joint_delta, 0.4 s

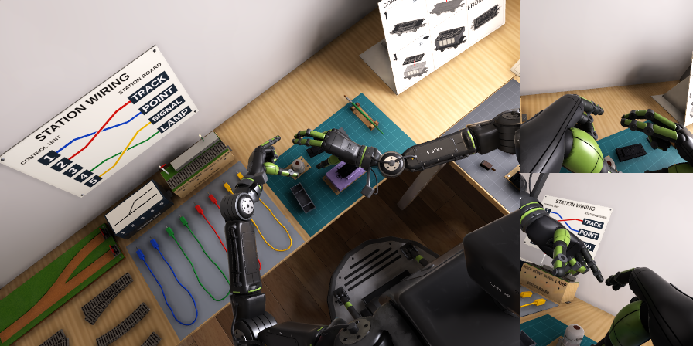R joints 42 32 -83 101 -55 -36 120, 500 44 848, 54 59 -60, 63 19 75, 96, tips 15 -12 123, 24 105 124, 6 106 125, -10 40 67, -21 39 60. L joints 25 37 -26 99 78 -49 29, 514 109 888, -9 -81 -59, -99 13 -3, 72, tips 15 12 123, 15 -106 124, 6 -44 74, -10 -40 67, -21 -39 60. Torso joints 398. Base. Camera 151 237 1825, 36 -4 -93, -51 -84 -16

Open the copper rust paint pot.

R501500500501502500499500t500500500i500500500m499500500r500500500l500500500 L498508442472502544474500t500500500i500500500m500501500r500500500l500500500 T499 B500500500
